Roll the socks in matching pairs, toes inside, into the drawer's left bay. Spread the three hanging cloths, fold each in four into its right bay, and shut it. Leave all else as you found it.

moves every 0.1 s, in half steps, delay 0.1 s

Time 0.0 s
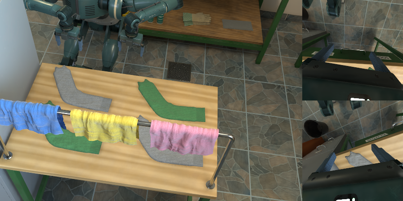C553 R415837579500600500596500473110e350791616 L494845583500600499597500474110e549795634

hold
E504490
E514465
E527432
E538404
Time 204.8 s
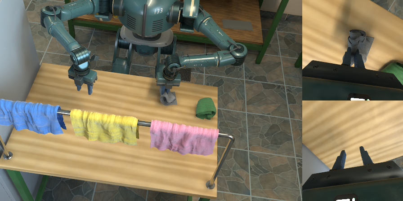C553 R446813487500600500593500463043e406764550 L539848517490599499599510508010e616788531

L516494502498496531500
L518494502498494531500
L518496502498492531500
L521498504498492531500
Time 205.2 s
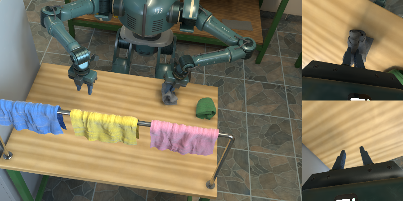C553 R446813487500600500593500463043e406764550 L542846517468595496594532511010e628790544

L523502503497494529500
L523504503497494529500
L523504503495492529500
L525504503495490529500
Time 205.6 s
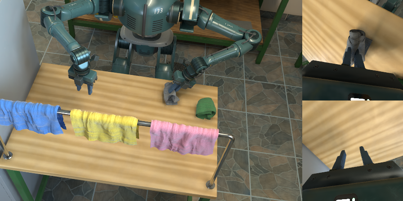C553 R446813487500600500593500463043e406764550 L547847518449586492585551514010e638790558

L525506503497492523500
L525510503498494516500
L523514505499496510500
L521514506499496508500
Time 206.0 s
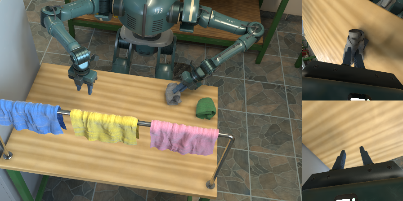C553 R446813487500600500593500463043e406764550 L552848519438577487575564517010e643788571

L517512504499496506500
L510508503
L504504502
hold
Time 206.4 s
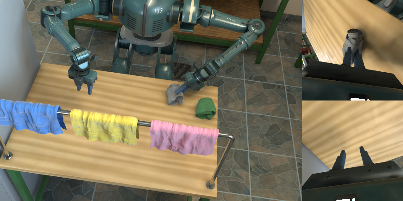C553 R446813487500600500593500463043e406764550 L555851519436575485573566518010e644787575

hold
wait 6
L498500500500500500508
L496500498500500498500
L494498499500500496510
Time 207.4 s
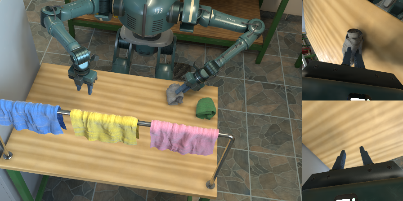C553 R446813487500600500593500463043e406764550 L555851519436575485573566518012e644787575

L494498499501500494503
L496498500501500494500
L500496498501500494504
L500496500501500494513
